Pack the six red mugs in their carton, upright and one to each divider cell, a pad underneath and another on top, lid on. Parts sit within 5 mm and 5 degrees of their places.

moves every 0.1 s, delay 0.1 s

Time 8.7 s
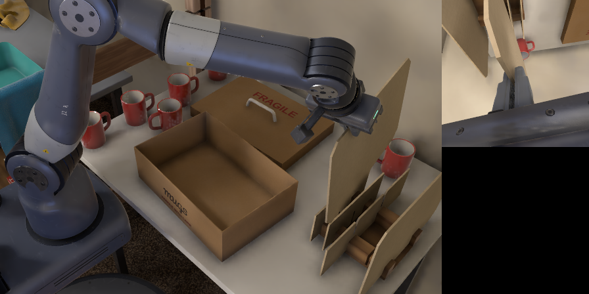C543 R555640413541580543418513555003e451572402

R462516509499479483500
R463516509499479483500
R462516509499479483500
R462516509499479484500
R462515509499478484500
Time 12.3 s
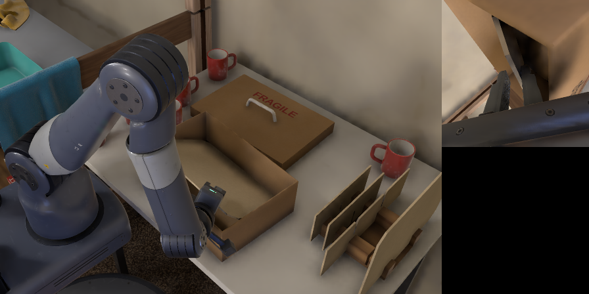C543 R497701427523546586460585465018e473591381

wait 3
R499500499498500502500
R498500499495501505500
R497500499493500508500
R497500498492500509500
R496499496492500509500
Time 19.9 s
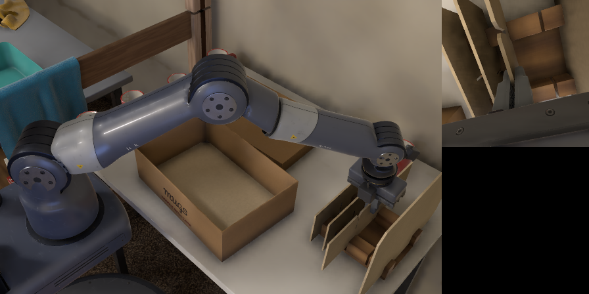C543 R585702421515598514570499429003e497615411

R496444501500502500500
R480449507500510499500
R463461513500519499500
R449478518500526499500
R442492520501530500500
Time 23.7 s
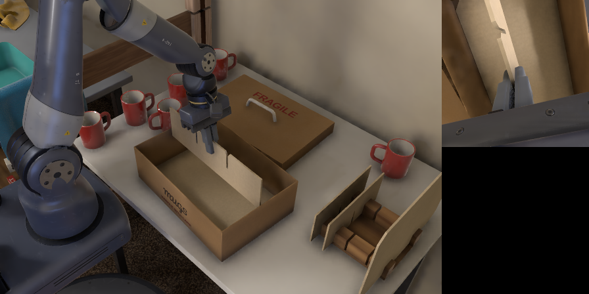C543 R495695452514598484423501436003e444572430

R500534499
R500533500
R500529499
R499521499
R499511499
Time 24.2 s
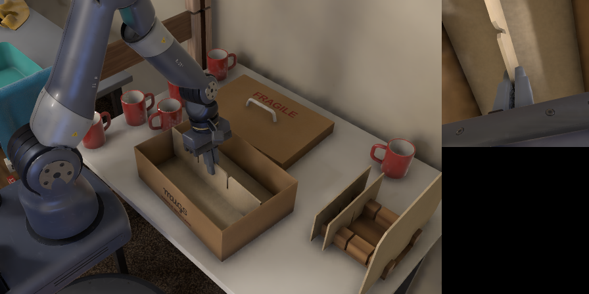C543 R495711452514598485423501436003e455579438

R499504499
R500501500500500500510
R500500500500500501506
hold
R500499499
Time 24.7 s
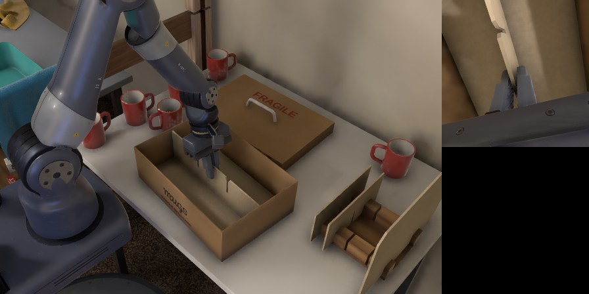C543 R495712452514598485423500436008e456580439

hold
hold
hold
hold
hold
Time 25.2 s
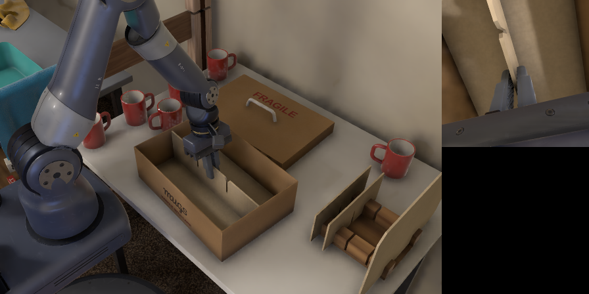C543 R495712452514598485423500436008e456580439

hold
hold
hold
hold
R500500499500500500507
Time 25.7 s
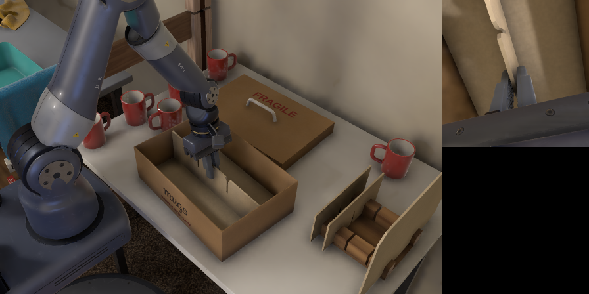C543 R495712452514598485423500436008e456580439

hold
hold
hold
hold
hold
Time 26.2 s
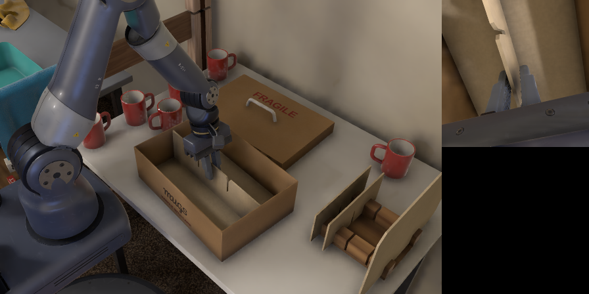C543 R495712452514598485423500436015e456580439

hold
hold
hold
hold
hold
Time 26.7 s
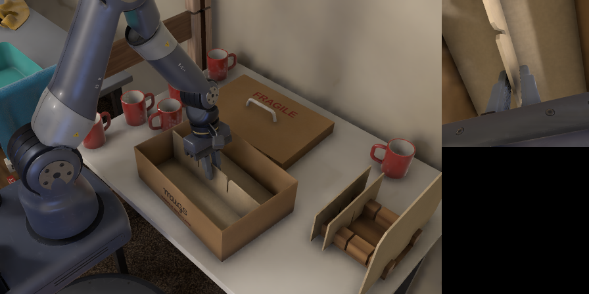C543 R495712452514598485423500436015e456580439

hold
hold
hold
hold
hold
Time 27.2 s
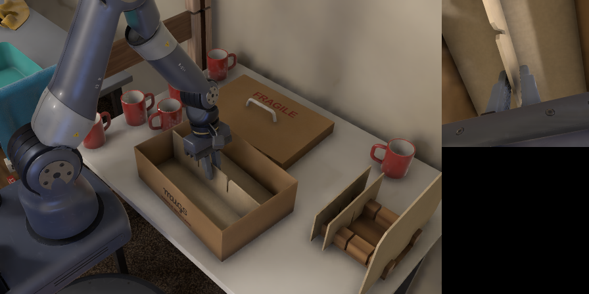C543 R495712452514598485423500436015e456580439

hold
hold
hold
hold
hold
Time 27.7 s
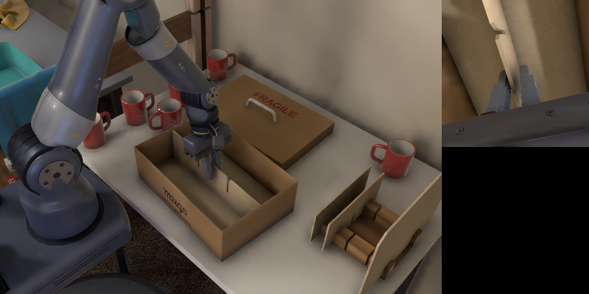C543 R495712452514598485423500436015e456580439

hold
hold
hold
hold
hold
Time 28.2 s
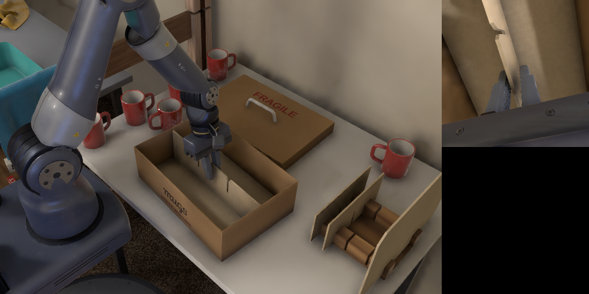C543 R495712452514598485423500436015e456580439

hold
hold
hold
hold
hold
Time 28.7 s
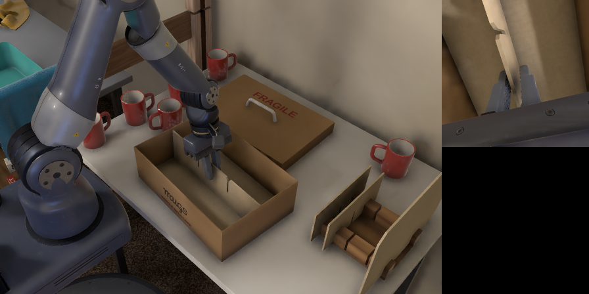C543 R495712452514598485423500436015e456580439

hold
hold
hold
hold
R499499500500500499494
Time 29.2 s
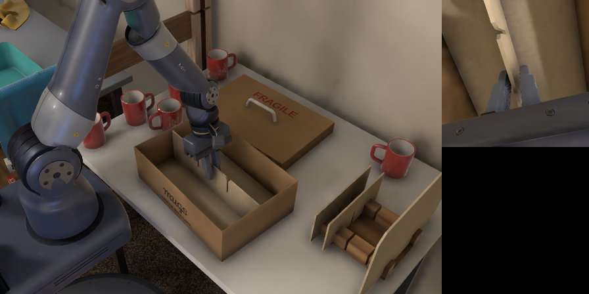C543 R495712452514598485423501436015e456580439

hold
R500500499500500500500
R500500499
hold
hold
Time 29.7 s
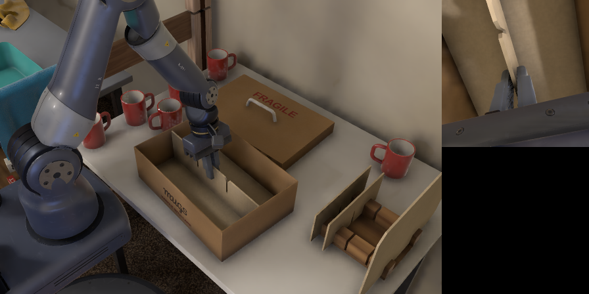C543 R495712452514598484423501436008e456580439

hold
hold
hold
hold
hold
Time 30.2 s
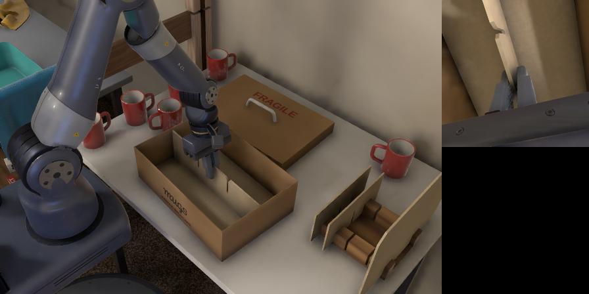C543 R495712452514598484423501436008e456580439

hold
hold
R500500500500500500507
hold
hold
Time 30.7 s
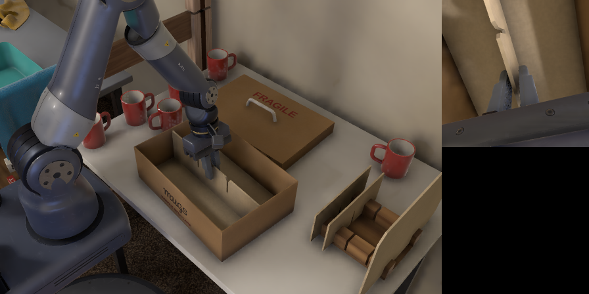C543 R495712452514598484423501436015e456580439

R500499499
hold
hold
hold
hold
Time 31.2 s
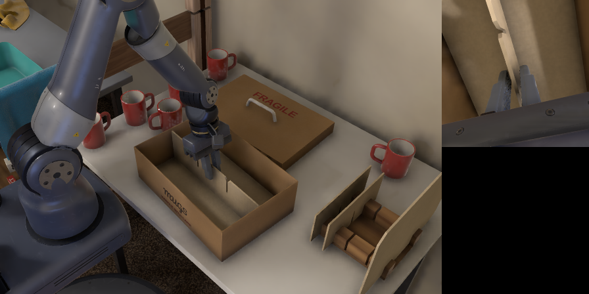C543 R495712452514598484423501436015e456580439

hold
hold
hold
hold
hold
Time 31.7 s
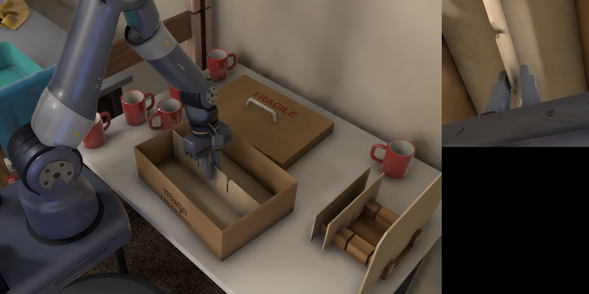C543 R495712452514598484423501436015e456580439

hold
hold
hold
hold
hold
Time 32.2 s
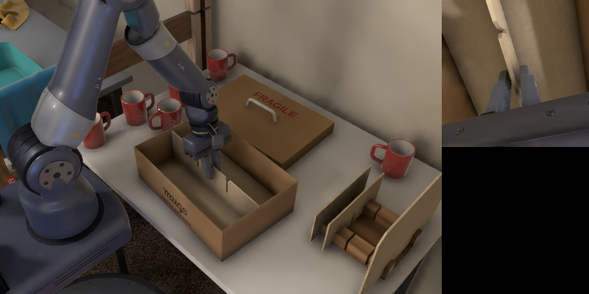C543 R495712452514598484423501436015e456580439

hold
hold
hold
hold
hold
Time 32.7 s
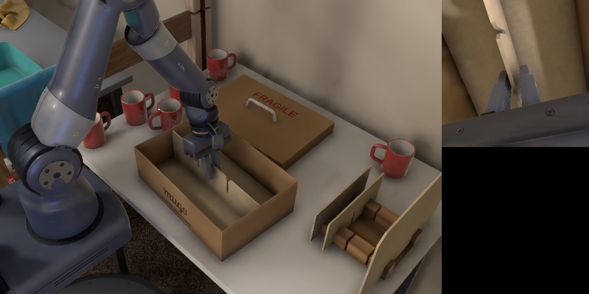C543 R495712452514598484423501436015e456580439

hold
hold
R500490499
R500479499
R502469499501499500500
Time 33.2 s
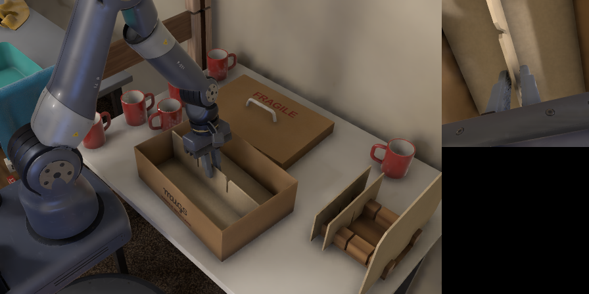C543 R495708452514598484423501436015e453578437

R507465498500496501505
R523473493500485502500
R541485487500474504500
R551494483500467505500
R555498483500464505500
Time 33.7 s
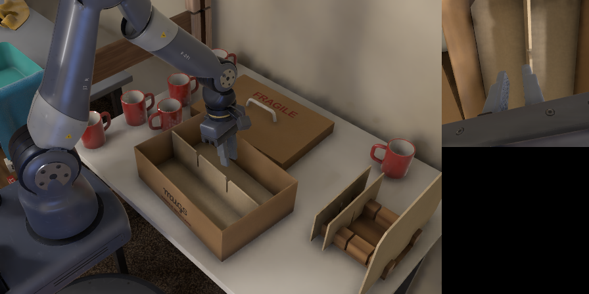C543 R510696447513599490449498414020e453575428

R556499482500463504500
R557499482500462504500
R557499482500462505500
R556499482500463505500
R555499482500463504500
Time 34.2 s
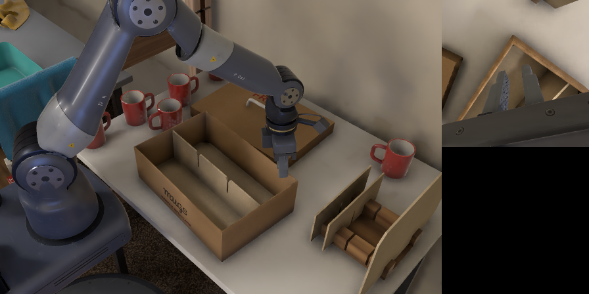C543 R544695437507600498523496403020e472586423

R554499482500463504500
R550500483500466504500
R545501484500469503500
R531505489500478502500
R516508494500488501500
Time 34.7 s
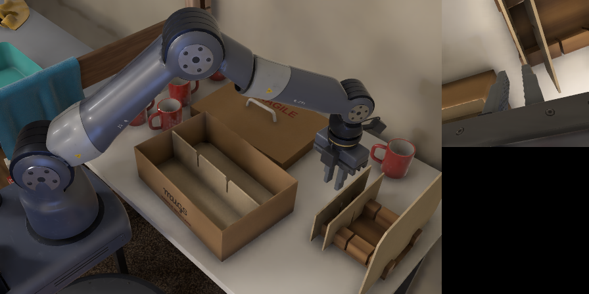C543 R566696430500600500568499426020e489604419

R506506498
R502502499500499499500
hold
hold
hold
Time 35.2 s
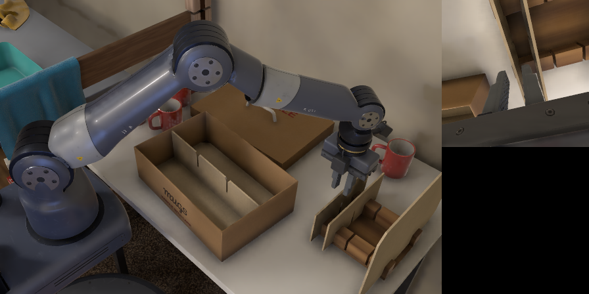C543 R568698429501600500571499429020e491606419

hold
R498498500
hold
hold
hold
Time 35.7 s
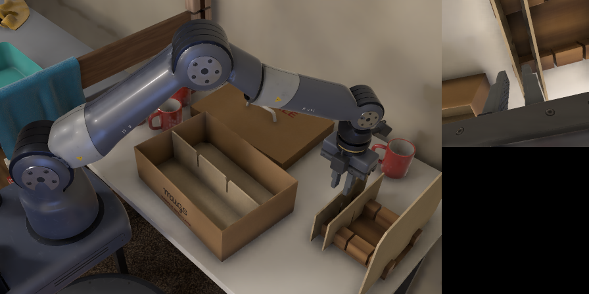C543 R567698429501600500571499429020e491606419

hold
R499506500
R499514501
R498521501
R498524500
R499522499
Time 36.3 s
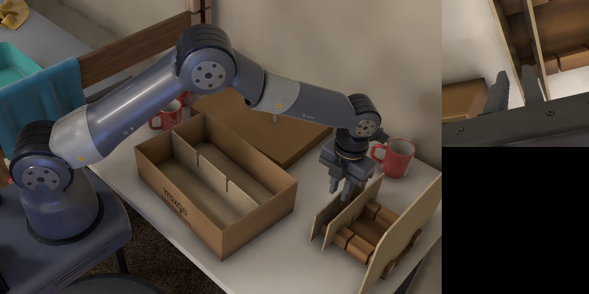C543 R567706430501600500571499429020e493609420

R499517499
R499508500
hold
hold
R499499499500500500480
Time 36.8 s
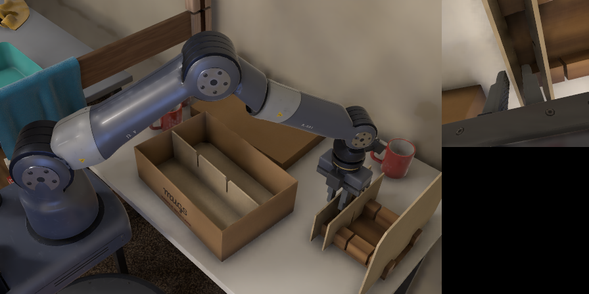C543 R567711429501600500571499429020e494612420

hold
hold
R500500500
hold
R499500500
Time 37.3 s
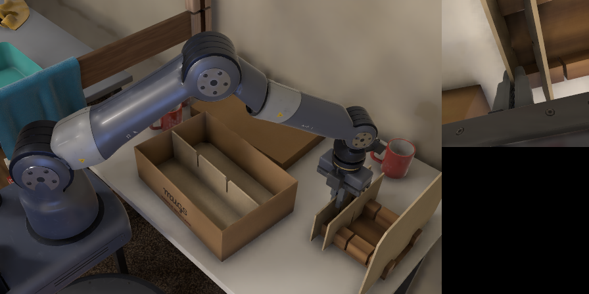C543 R567711429501600500571499429003e494612420

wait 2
R499490500
R499480500
R500471500
R499466500
R499456500
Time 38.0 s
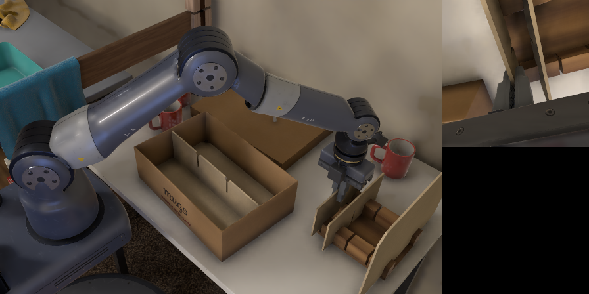C543 R567702429501600500571499429003e491607419

R497447500
R484448505
R468457511499501501500
R453475516499502501500
R444490519
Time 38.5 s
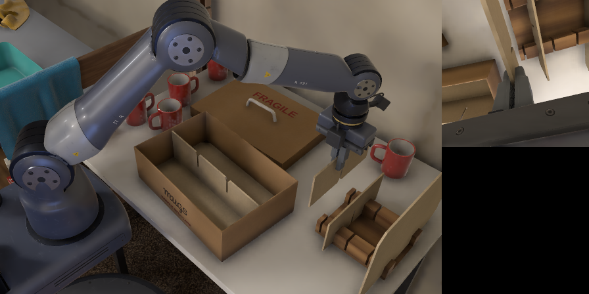C543 R558678433501600499570499429003e477590420

R440498520499501501500
R441499520499502502500
R441500520
R441500520500502501500
R441499520499502501500
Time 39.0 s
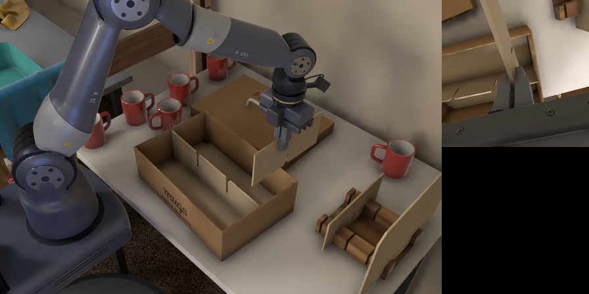C543 R526678444499600498568499427003e456575423

R442499519499502502500
R441499520
R442499520500501502500
R445499519499502502500
R452501517
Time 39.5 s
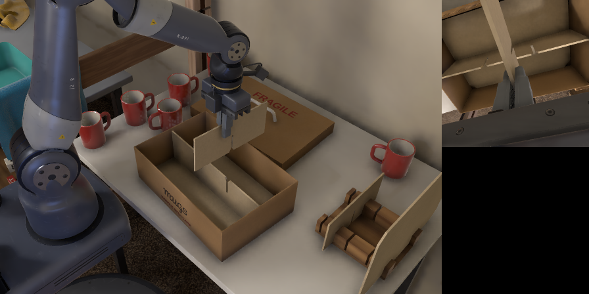C543 R494678454497600496566499425003e437568423

R466505512500501501500
R481508507
R492507503
hold
R500500500
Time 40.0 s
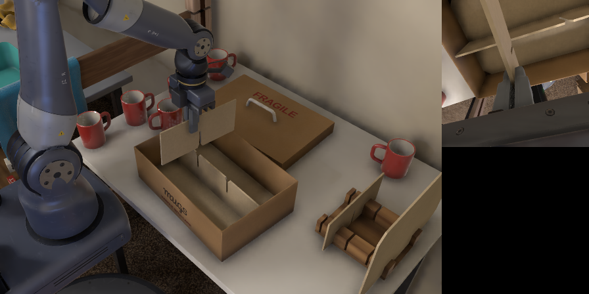C543 R481681459496600496565499424003e433568423

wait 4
R501500499
hold
hold
R500500500
hold
R500503500
R499509501
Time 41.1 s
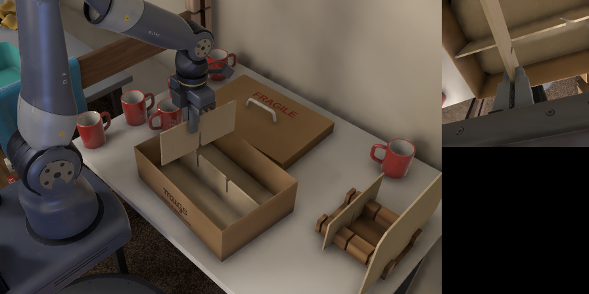C543 R482681459496600496565499424003e434568423

R499513501500501501500
R501512502
R501511501500500500500
R500511500
R498512498502500498500
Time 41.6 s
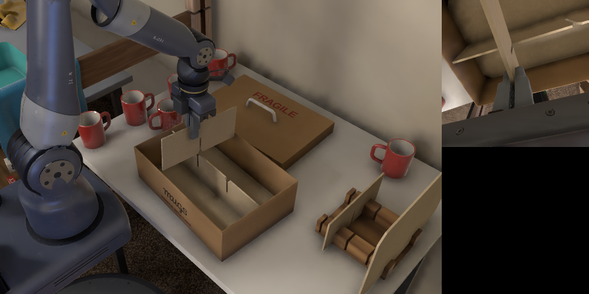C543 R482687460495600496564500423003e438569427

R497514496504500495500
R497517496503500495500
R498519498
R498519500
R497517502
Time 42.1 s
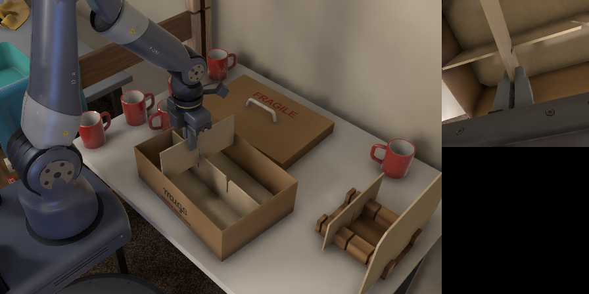C543 R481697459501600499564499423003e441571429

R497516502
R499517501
R500519500
R500520500
R500518499
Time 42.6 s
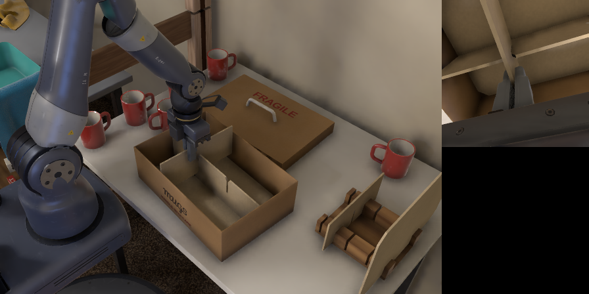C543 R480707460501600499564499423003e449575436

R500514499
R500509499501500500515
hold
hold
hold
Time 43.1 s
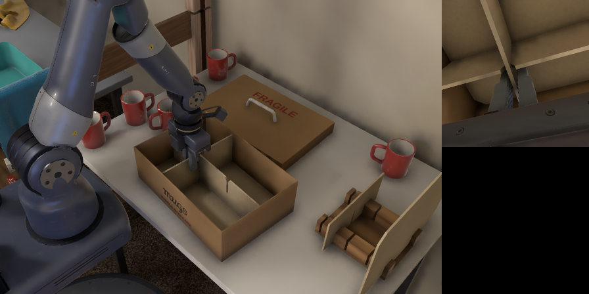C543 R480712460501600500564500423018e452577438

hold
hold
hold
R499498500
R500489500
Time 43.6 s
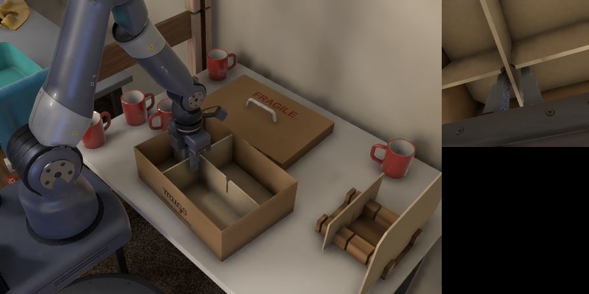C543 R480712460501600500564500423018e451577438

R501478499
R504467498
R510464496500500500503
R528474488
R547488481500499500500
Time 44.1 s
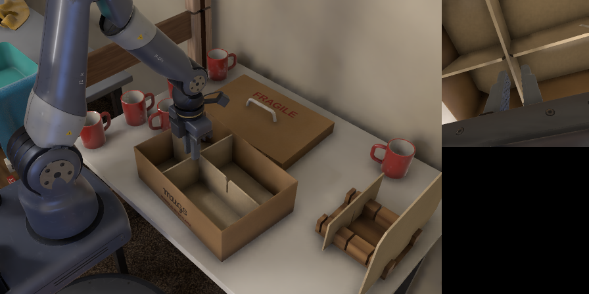C543 R486697458501600500564500423021e444572429

R558497477500498500500
R559499476499498500500
R561500475499498500500
R561500475
R560500476500498499500
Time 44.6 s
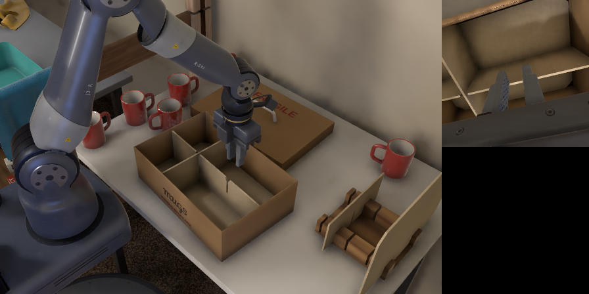C543 R515696446500600500567500425021e461579425

R560499476500498499500
R561499476
R560500476500499499500
R559500476500498499500
R558500476
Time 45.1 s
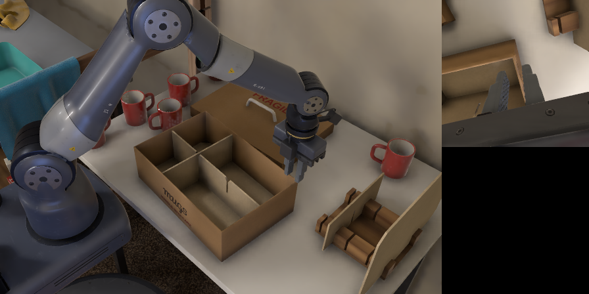C543 R548695433500600500569500427021e480593420

R555500478500498500500
R550501480
R535505486499499499500
R520509492
R508506497
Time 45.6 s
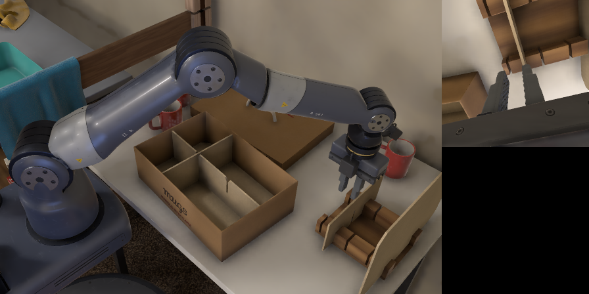C543 R573698423500600499571500429021e494611416

hold
hold
hold
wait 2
R498499500
hold
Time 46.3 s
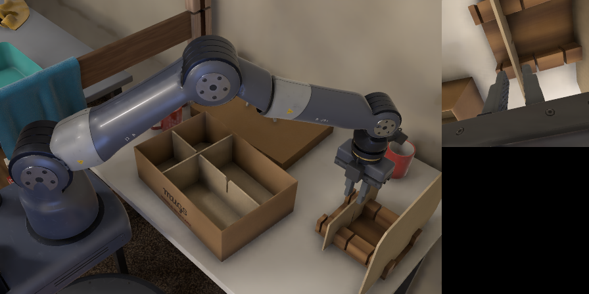C543 R574698423500600499570499429021e494611416

hold
R499498500
hold
R499500500
R499507500
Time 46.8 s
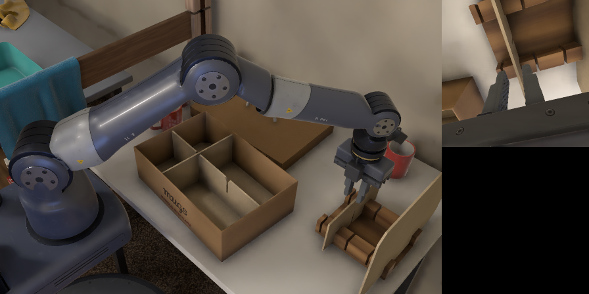C543 R574698423500600499570499429021e494611416

R499514500501500500500
R499521500
R499524499
R499521500
R499516500
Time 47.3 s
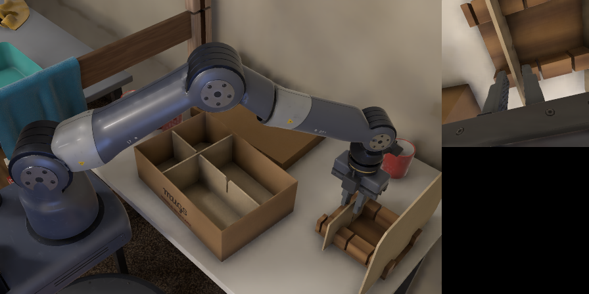C543 R574710423500600500571500429021e497616416

R499508500
hold
hold
R499499500500500500479
hold
hold
